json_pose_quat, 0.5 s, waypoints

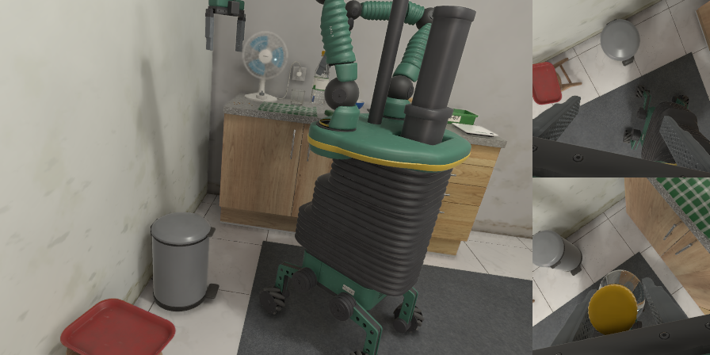R 373 -102 1040, 32 9 -94, 29 -96 1, 59. L 395 420 1112, 0 -1 -100, 0 -100 1, 110. Base. Camera -584 1186 1162, 64 -67 -37, -69 -71 10
{"right": {"position": [0.373, -0.102, 1.040], "rotation": [0.020, -0.975, -0.143, -0.168], "gripper": 0.059}, "left": {"position": [0.395, 0.420, 1.112], "rotation": [0.004, 1.000, 0.000, 0.002], "gripper": 0.110}, "base": [0.000, 0.000, 0.000]}

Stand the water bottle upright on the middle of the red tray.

{"right": {"position": [0.377, -0.108, 1.039], "rotation": [0.024, -0.975, -0.143, -0.167], "gripper": 0.056}, "left": {"position": [0.398, 0.413, 1.113], "rotation": [0.000, 1.000, 0.000, -0.001]}, "base": [-0.004, 0.047, 0.079]}
